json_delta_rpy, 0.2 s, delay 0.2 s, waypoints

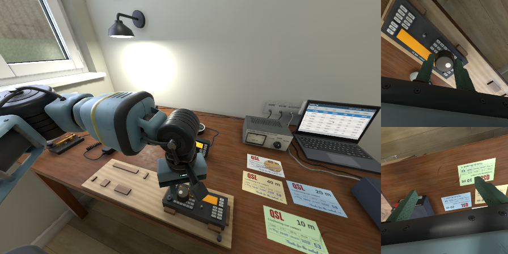R 412 -317 193, 0 0 -100, 0 100 0, 110. L 430 112 92, 1 0 -100, -50 86 0, 38. Base. Camera 241 28 438, 80 26 -53, 31 -95 0

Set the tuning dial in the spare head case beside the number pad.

{"right": {"position": {"x": -0.2, "y": 0.0, "z": 0.1}}, "left": {"position": {"x": -5.5, "y": -54.8, "z": -10.9}, "rotation": {"roll": -0.2, "pitch": 0.0, "yaw": -1.3}, "grip": 0.31}, "base": {"forward": 0.2, "left": -0.3, "turn_left": 0.0}}
